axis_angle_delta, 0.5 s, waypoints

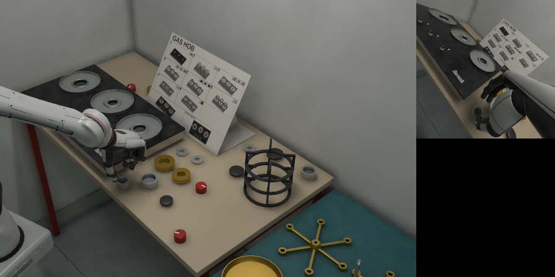R 427 -199 70, -1 1 -100, 100 2 -1, 50, tips 21 31 177, 34 102 178, 9 102 178, -14 57 94, -31 56 84. Base. Camera -559 -1076 1187, 69 39 -61, 50 -87 0

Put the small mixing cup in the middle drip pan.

position: -0.2 -0.1 -3.7; rotation: -0.67 0.74 0.09 0.5; gripper: 5.0; thumb: 0.0 0.0 -0.1; index: 0.0 0.1 0.0; middle: 0.0 0.0 -0.1; ring: 0.0 0.0 0.0; little: 0.0 0.0 0.0
base: 0.0 0.0 0.0
